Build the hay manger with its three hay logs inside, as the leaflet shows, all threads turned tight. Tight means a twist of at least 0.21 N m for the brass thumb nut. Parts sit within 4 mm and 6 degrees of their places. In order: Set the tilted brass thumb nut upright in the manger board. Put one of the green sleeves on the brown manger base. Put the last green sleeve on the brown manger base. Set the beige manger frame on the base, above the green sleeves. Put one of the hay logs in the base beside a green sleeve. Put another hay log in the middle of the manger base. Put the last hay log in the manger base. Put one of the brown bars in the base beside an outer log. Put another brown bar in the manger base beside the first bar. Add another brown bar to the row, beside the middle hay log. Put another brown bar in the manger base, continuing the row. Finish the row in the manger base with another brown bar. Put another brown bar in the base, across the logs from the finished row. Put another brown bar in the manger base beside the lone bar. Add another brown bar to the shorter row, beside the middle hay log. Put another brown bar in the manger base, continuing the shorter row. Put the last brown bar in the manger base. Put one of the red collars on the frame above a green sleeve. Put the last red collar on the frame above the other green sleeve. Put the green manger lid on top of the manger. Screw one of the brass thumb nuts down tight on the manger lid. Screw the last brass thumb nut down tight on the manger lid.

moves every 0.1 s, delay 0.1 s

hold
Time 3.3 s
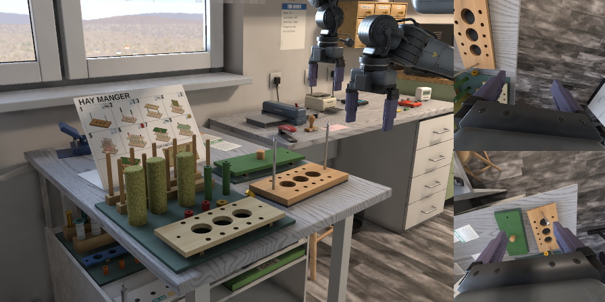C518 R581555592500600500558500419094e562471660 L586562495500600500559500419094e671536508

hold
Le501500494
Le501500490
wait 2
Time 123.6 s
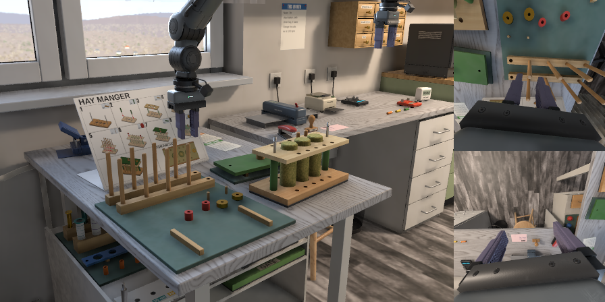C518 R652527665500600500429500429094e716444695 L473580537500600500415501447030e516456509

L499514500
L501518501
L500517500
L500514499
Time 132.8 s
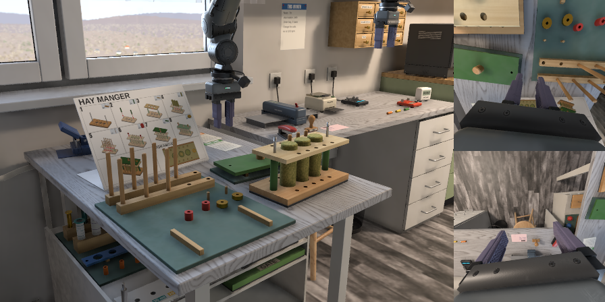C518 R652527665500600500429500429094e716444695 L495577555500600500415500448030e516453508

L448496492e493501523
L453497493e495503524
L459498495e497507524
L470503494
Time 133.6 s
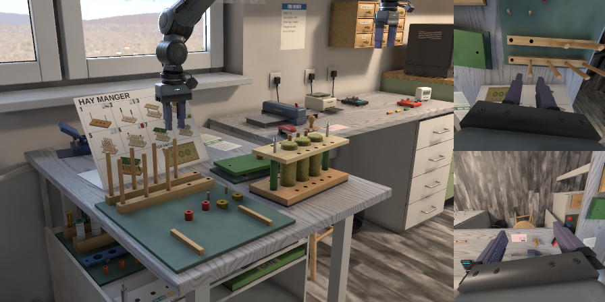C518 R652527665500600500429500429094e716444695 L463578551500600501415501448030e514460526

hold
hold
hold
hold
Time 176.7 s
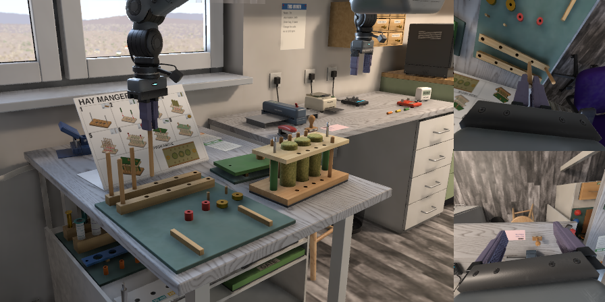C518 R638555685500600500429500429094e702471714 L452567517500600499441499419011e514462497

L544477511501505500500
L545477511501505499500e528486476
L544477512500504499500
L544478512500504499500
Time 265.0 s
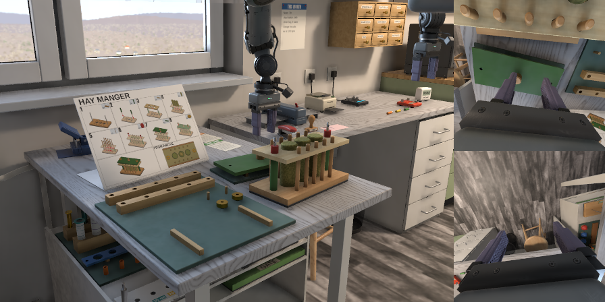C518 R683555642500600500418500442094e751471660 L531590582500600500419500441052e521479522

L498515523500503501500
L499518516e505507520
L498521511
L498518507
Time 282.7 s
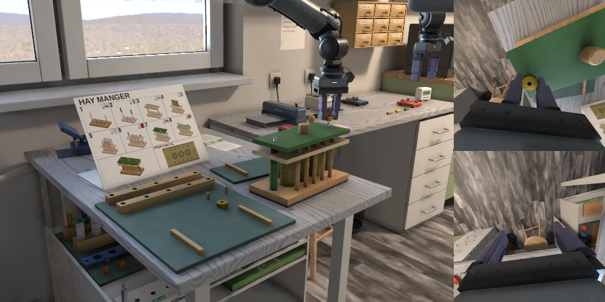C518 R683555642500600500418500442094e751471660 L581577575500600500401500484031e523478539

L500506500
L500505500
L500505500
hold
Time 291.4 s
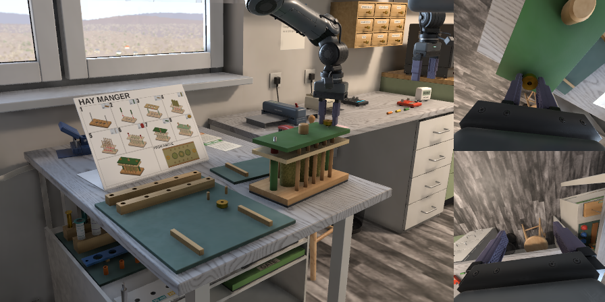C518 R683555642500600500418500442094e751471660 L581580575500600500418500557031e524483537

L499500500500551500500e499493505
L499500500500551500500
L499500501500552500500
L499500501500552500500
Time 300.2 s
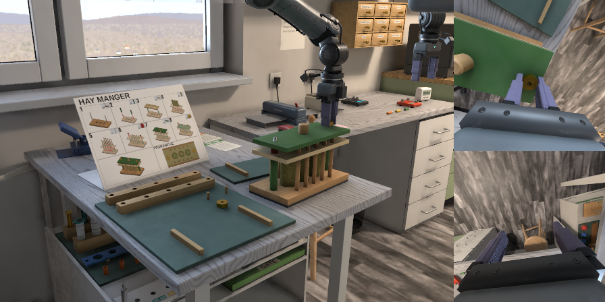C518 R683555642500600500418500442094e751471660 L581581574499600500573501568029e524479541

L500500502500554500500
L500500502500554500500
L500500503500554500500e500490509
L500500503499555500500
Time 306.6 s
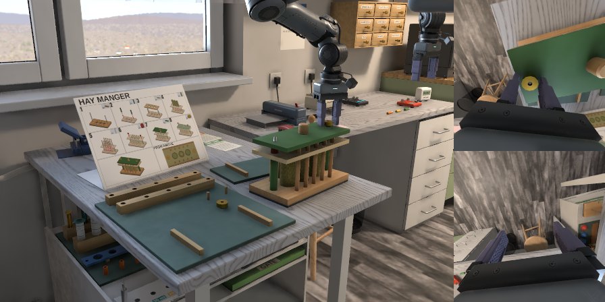C518 R683555642500600500418500442094e751471660 L581581575500600499404500471040e525487535

hold
hold
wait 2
L501500500
L501500500500503500500
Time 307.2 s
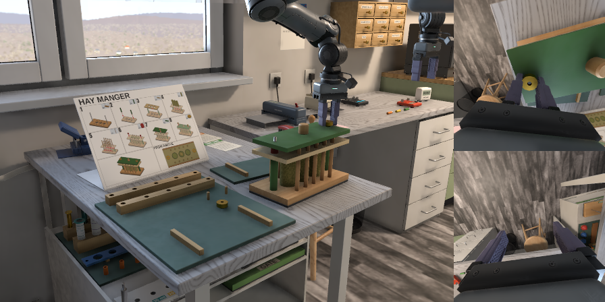C518 R683555642500600500418500442094e751471660 L581581575499600499404499470029e525487535

L501500500500516500500
L501500500500530500500e498495503
L501500500500542500500
L501500500500550500500
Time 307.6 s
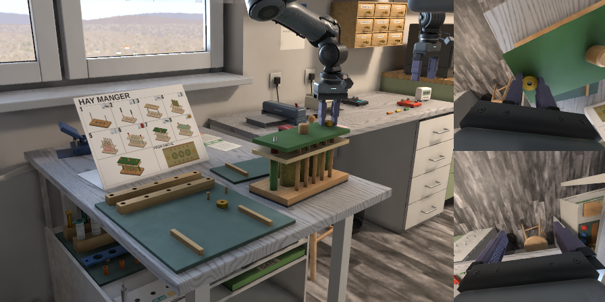C518 R683555642500600500418500442094e751471660 L581581575499600500400499494029e525487535

L500500500500553500500e498493505
L500500500499555499500
L500500500499555500500
L500500500500555500500
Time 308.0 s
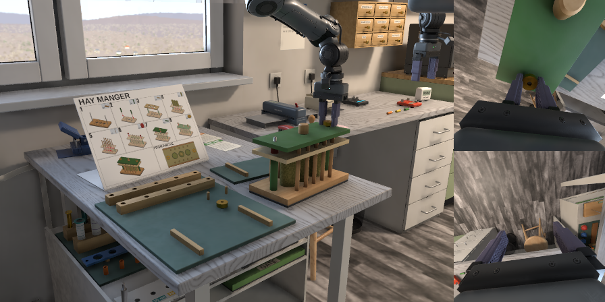C518 R683555642500600500418500442094e751471660 L581581575499600500426500567029e524484537

L499500500500554500500e499492505
L499500501499554500500
L499500501499555500500
L499500501499555500500
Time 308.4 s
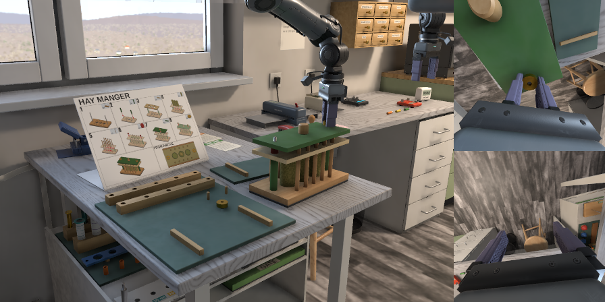C518 R683555642500600500418500442094e751471660 L581581574499600500500500600029e524481540

L499500501499554500500e499492507
L499500502499554500500
L499500502500555500500
L499500502500555500500e500491508
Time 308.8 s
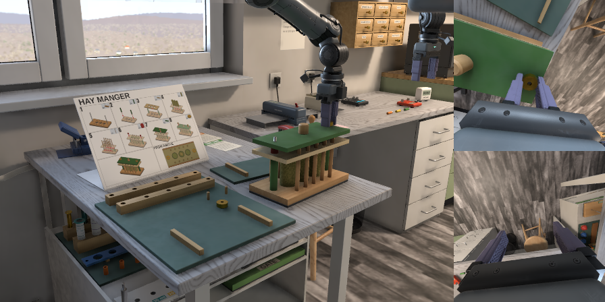C518 R683555642500600500418500442094e751471660 L581581574500600500574501567029e524479542

L500500503500555500500
L500500503500554500500
L500500503500554500500
L501500503500555500500e501490511
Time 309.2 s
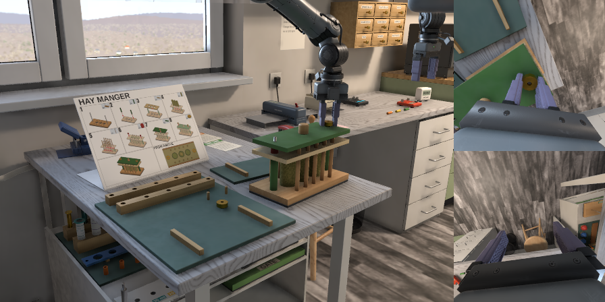C518 R683555642500600500418500442094e751471660 L581581574499600500600501491029e524475544

L501500503499555500500
L501500503499554500500e500500502
L501500502500554499500
L502500502500555499500
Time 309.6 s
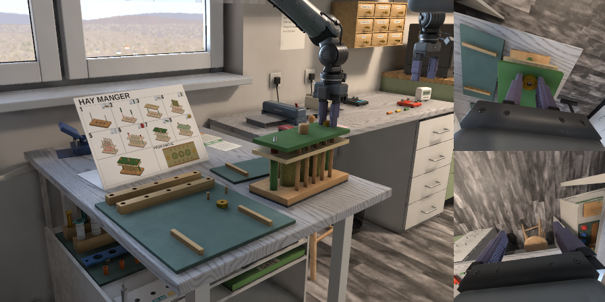C518 R683555642500600500418500442094e751471660 L581581574499600499560500420029e524473547

L502500502500555499500e500500500
L502500502499553499500
L502500501499544499500e500499501
L502500501499533499500
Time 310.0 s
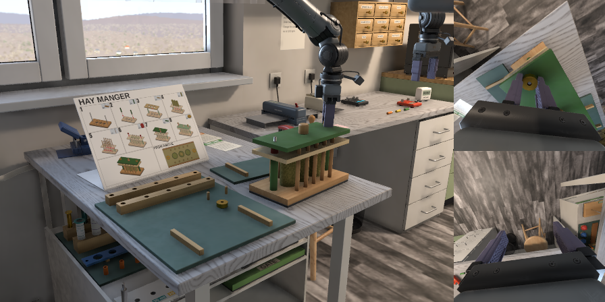C518 R683555642500600500418500442094e751471660 L581581574499600500482500402029e524472548

L502500501499518499500
hold
hold
L502500501500500500511
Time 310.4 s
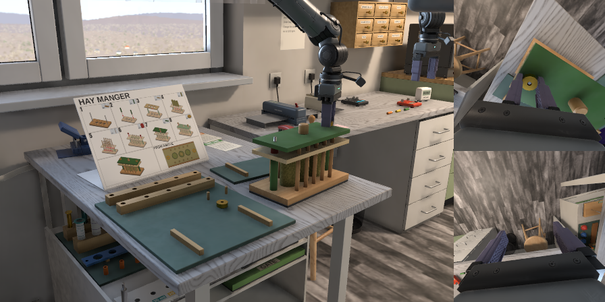C518 R683555642500600500418500442094e751471660 L581581574499600500452500412029e524472548

hold
hold
hold
hold
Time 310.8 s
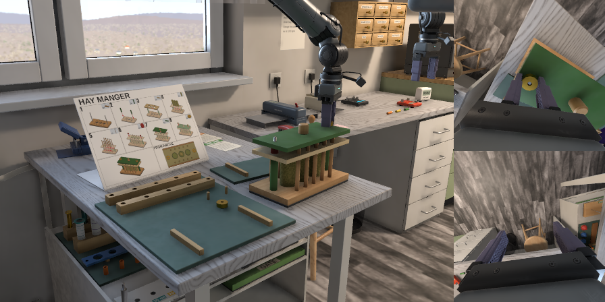C518 R683555642500600500418500442094e751471660 L581581575499600500452500412038e524472548

hold
hold
L500500499500491500500
L500500500500477500500
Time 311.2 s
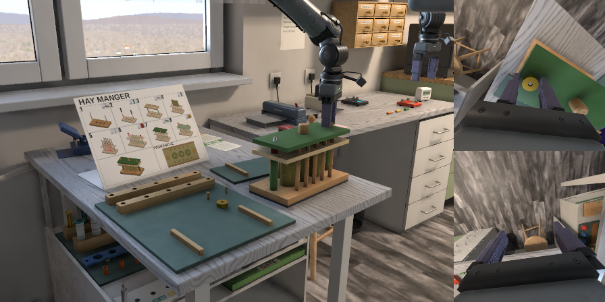C518 R683555642500600500418500442094e751471660 L581581575499600500454500411040e524472548

L500500500500464500500
L500500500500453500500
L500500500500447500500
L499500500500446500500e499506493
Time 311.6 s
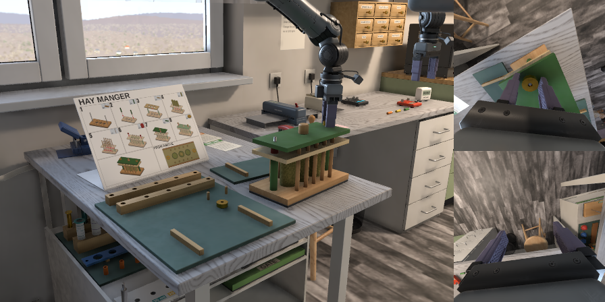C518 R683555642500600500418500442094e751471660 L581581575500600499512499401040e524474546

L500500500501446500500
L500500500501445501500
L500500499500445501500
L500501500500446500500e500506495
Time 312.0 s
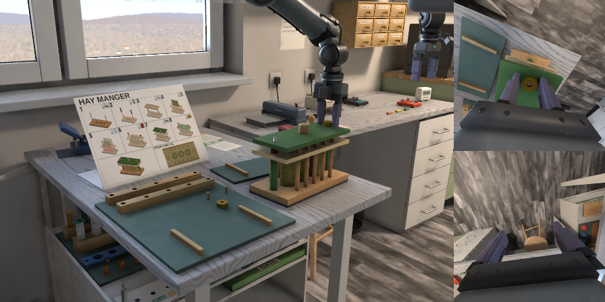C518 R683555642500600500418500442094e751471660 L581581574499600500582500442040e524478542

L500500500500446500500
L500500500500445500500
L500500500501445500500
L500500500501446501500e501505497
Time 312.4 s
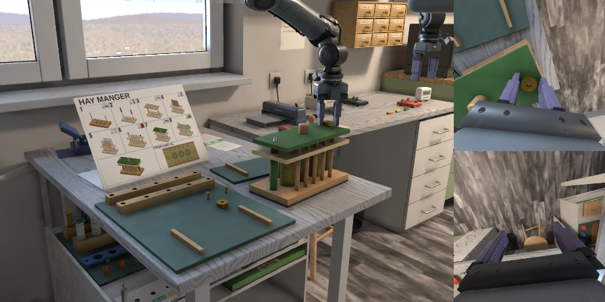C518 R683555642500600500418500442094e751471660 L581581575500600500598500522040e524481540

L500500500500446501500
L500500501500445500500
L500500500500445500500
L500500499500446500500
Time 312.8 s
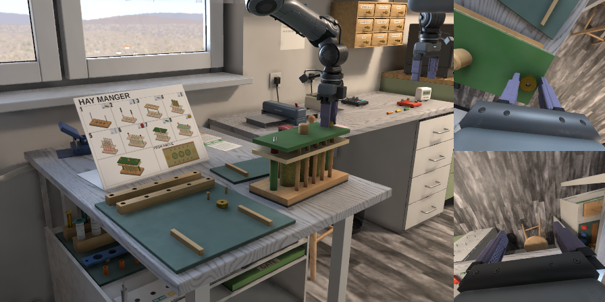C518 R683555642500600500418500442094e751471660 L581581575500600500550500587040e524484538

L500500500501446500500e501504495
L500500500500446500500
L500500500500446500500
L500501500500445500500
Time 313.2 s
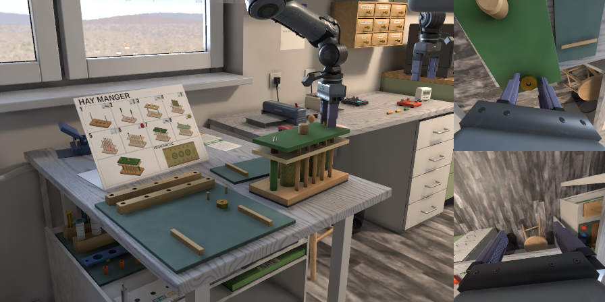C518 R683555642500600500418500442094e751471660 L581581575500600500480500598040e525486535

L500500500500445500500e501502499
L500500500500446501500e499495506
L500500501500446501500
L501500500500445500500e500502498
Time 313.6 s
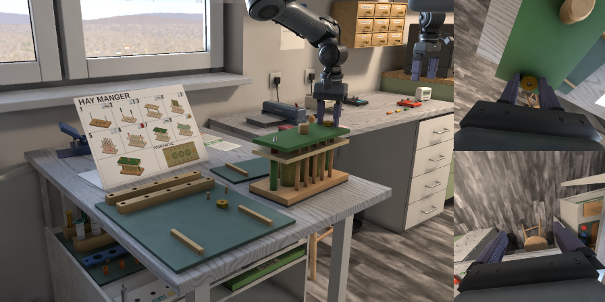C518 R683555642500600500418500442094e751471660 L581581574499600500414500551040e525487535

L501500499500451500500
L500500500501461500500
L500500501501475500500
L500500500500489500500
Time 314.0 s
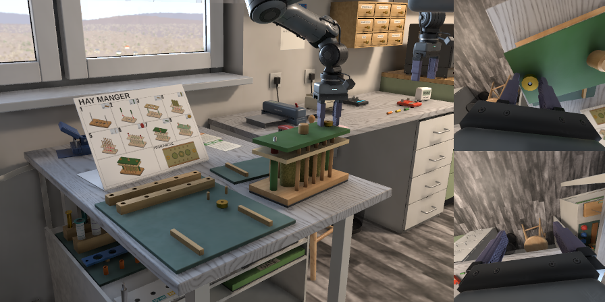C518 R683555642500600500418500442094e751471660 L581581575499600500403499476040e525489534

L500500500
L500500500500500500477
hold
hold
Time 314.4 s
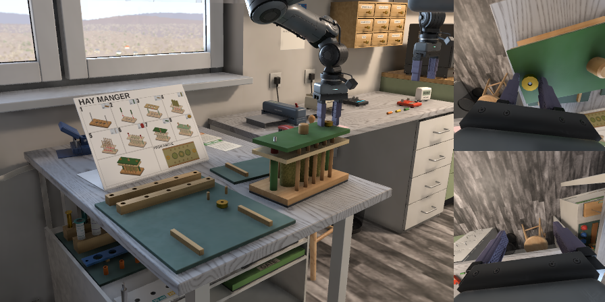C518 R683555642500600500418500442094e751471660 L581581575499600500404499471040e526489533

hold
hold
L501500500500508500500
L501500500500522500500
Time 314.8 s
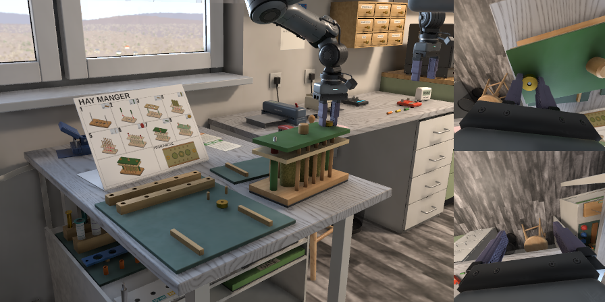C518 R683555642500600500418500442094e751471660 L581581574499600500404499473029e525489533

L501500500500535500500e499495505
L501500500499545500500
L501500500499551500500
L500500500499553500500
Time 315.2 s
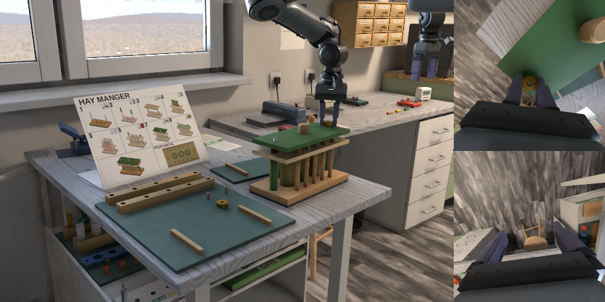C518 R683555642500600500418500442094e751471660 L581581574499600500404499530029e525487535

L500500500499553500500e498493506
L500500500499553500500
L500500500499552500500
L500500501499552500500e499494507
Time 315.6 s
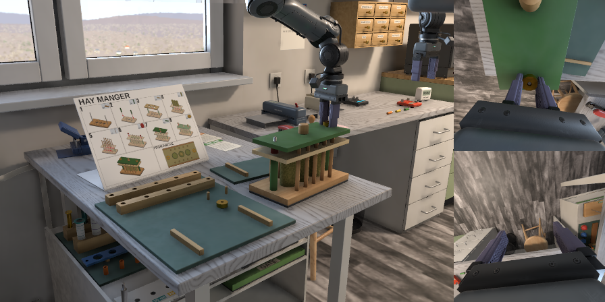C518 R683555642500600500418500442094e751471660 L581581574499600500455500590029e525485537

L500500501499553499500
L499500501499553499500
L499500501499552500500e499492507
L499500501500552500500
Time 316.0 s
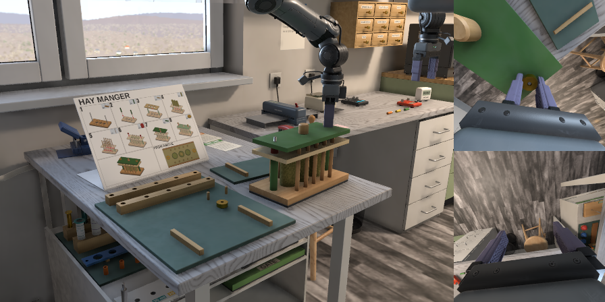C518 R683555642500600500418500442094e751471660 L581581574500600500533500594029e524483538

L499500502500553500500
L500500502500553500500e500492509
L500500502500553500500
L500500502499552500500
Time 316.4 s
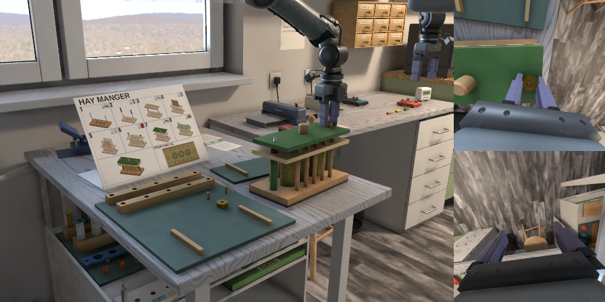C518 R683555642500600500418500442094e751471660 L581581574500600500591500541029e524479541

L500500502499547500500
L500500502500539500500
L500500502500531500500
L501500502500525500500
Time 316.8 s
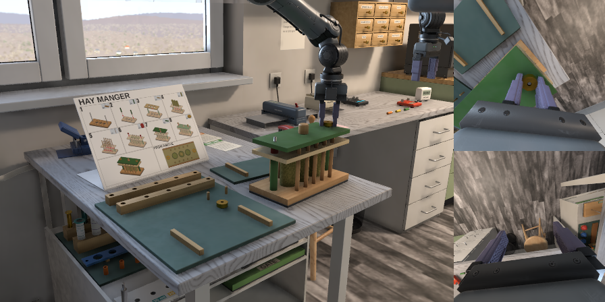C518 R683555642500600500418500442094e751471660 L581581574499600499597500476029e524477543

L501500502500523500500e500495506
L501500502500523500500
L501500502500523500500
L501500502500523500500
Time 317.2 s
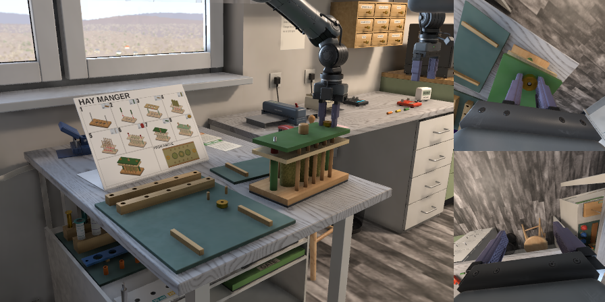C518 R683555642500600500418500442094e751471660 L581581574499600500583500444029e524475545

L501500502500523500500
L501500502500523499500
L501500502500517499500
L501500502500509500500
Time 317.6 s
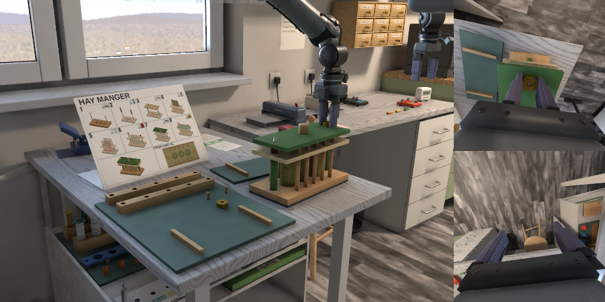C518 R683555642500600500418500442094e751471660 L581581574500600500561500420029e524474546

hold
hold
L501500502501501500513
hold
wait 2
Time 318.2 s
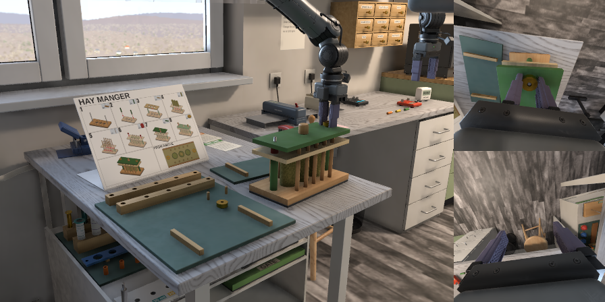C518 R683555642500600500418500442094e751471660 L581581574499600499557500418029e524474547

hold
L500500500500500500500
hold
hold
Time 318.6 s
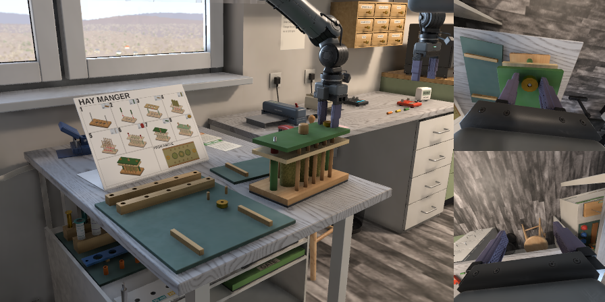C518 R683555642500600500418500442094e751471660 L581581575499600500557500418042e524474547

hold
L500490500
L499480499e497485499
L495481497500498500500e496484495
L493487494500496500510
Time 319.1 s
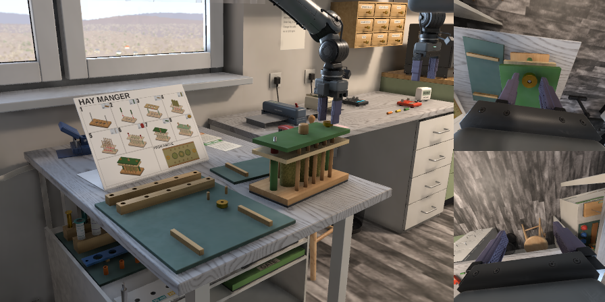C518 R683555642500600500418500442094e751471660 L581578574499600500557500418042e523471546

L494493494500493500500
L495496496500491500500
L493498495500488500500
L491498493500485500500
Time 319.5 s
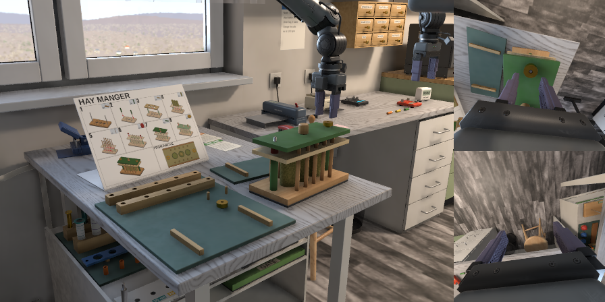C518 R683555642500600500418500442094e751471660 L578573572499600500565500424042e522468542

L488498490500483500500
L486497489500482500500
L485497488500481500500
L485497488500481500500
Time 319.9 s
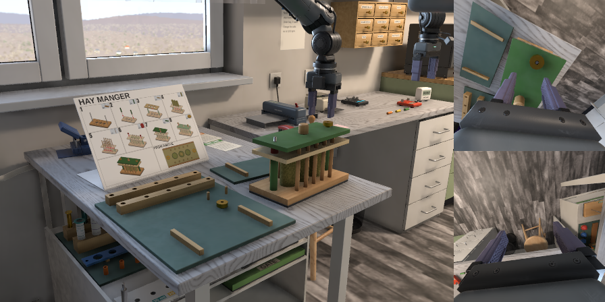C518 R683555642500600500418500442094e751471660 L573572568499600500582501442052e520467533

L486497489500481500500
L487498490500481500500
L486499489500482500500
L484499487500482500500e501500468
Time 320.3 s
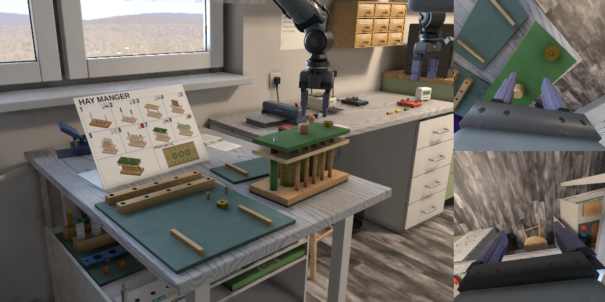C518 R683555642500600500418500442094e751471660 L567571564500600500595500469052e518465521

L483499487500481500500e504503468
L484500487500481500500e504499473
L485500488500481500500e504497475
L485500488500481500500
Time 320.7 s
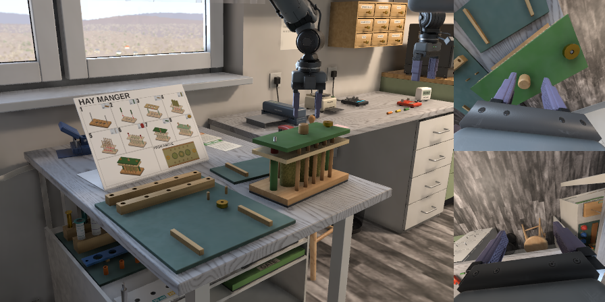C518 R683555642500600500418500442094e751471660 L560570559500600500600500493052e519465508

L485500488500481500500
L485500488500481500500
L485500488500481500500
L485500488500482500500
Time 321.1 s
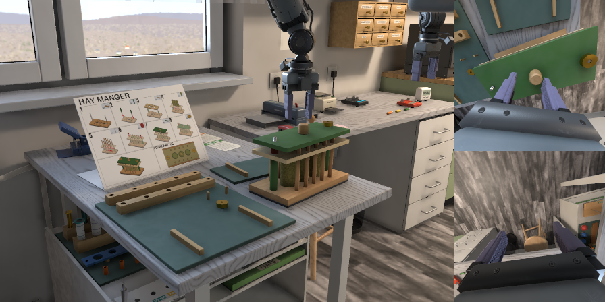C518 R683555642500600500418500442094e751471660 L553570553500600500596500526052e522464497

L485500488500482500500
L485500489500481500500
L486500489500481501500
L486501488500482501500
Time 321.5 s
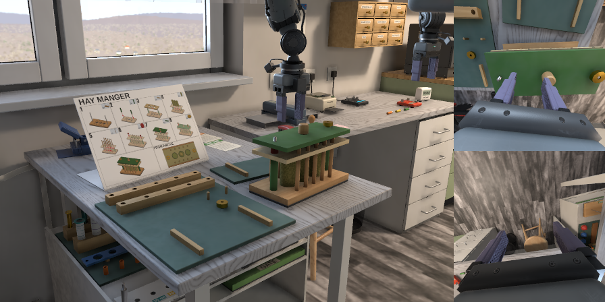C518 R683555642500600500418500442094e751471660 L546570548500600500585500553052e525463488

L485502488500483500500
L484502488500484500500
L485502489500483500500
L487503490500482500500
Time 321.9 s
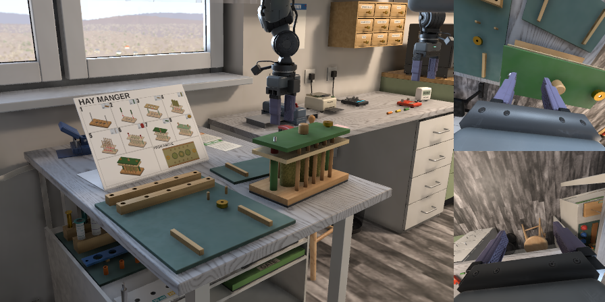C518 R683555642500600500418500442094e751471660 L540571543500600500570500571052e528462481

L487503490500481500500
L486504489500481500500
L485504488500481500500
L485503488500481500500
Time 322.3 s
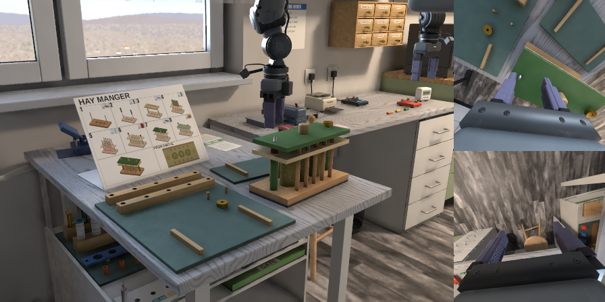C518 R683555642500600500418500442094e751471660 L534572539500600500547500588052e530462477

L487503489500481500500
L488503491500482500500
L486504490500482501500
L484505488500481501500
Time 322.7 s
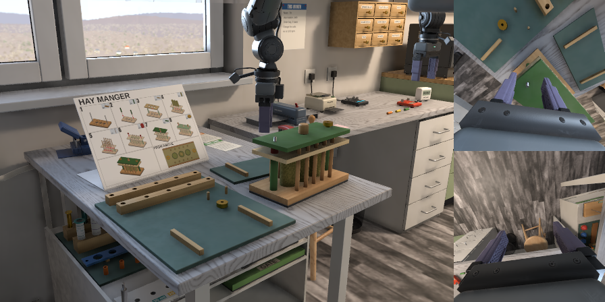C518 R683555642500600500418500442094e751471660 L527574533500600500517500599052e532461474

L482507485500481500500
L481509485500481500500
L481511485500481500500
L483512486500482500500
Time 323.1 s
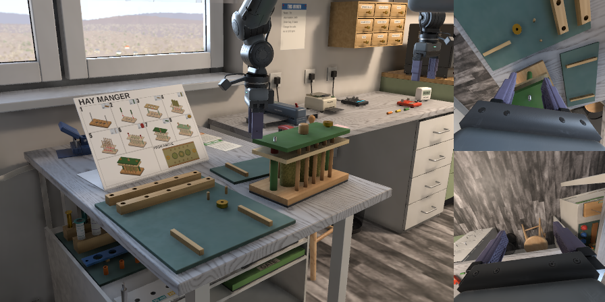C518 R683555642500600500418500442094e751471660 L519577527500600500487500599052e533461472

L486512489500482500500
L488512491500481500500
L488514490500481500500
L487517489500481501500
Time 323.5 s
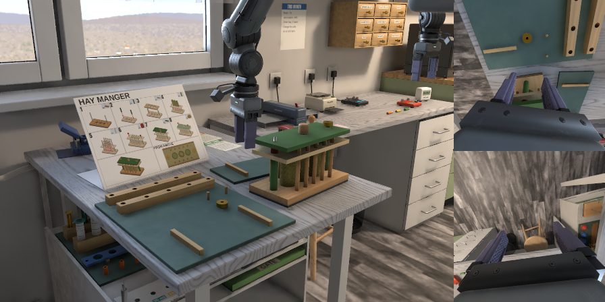C518 R683555642500600500418500442094e751471660 L513582523500600500463500593052e532461473

L486518489500481501500
L485518488500481500500
L487515490500482500500
L489513492500482500500
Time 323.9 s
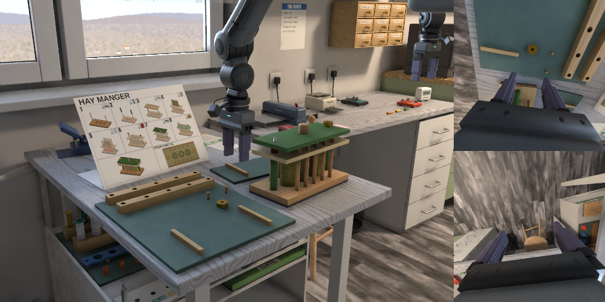C518 R683555642500600500418500442094e751471660 L506590517500600500435500576052e530463476

L492511494501482500500
L493510494500483500500
L493512494500486501500
L493514495500491501500
